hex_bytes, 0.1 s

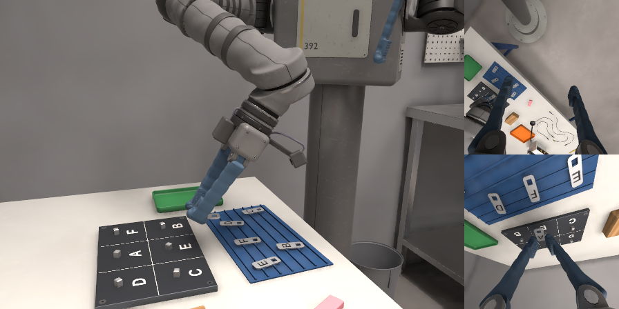R -56 257 590, -54 84 -9, 17 0 -99, 16. L 311 20 653, 0 100 0, 83 0 -55, 124. Camera 1128, 0 27 96, 100 0 0

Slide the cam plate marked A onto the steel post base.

73083B88785B80686BE07800800800800800800000
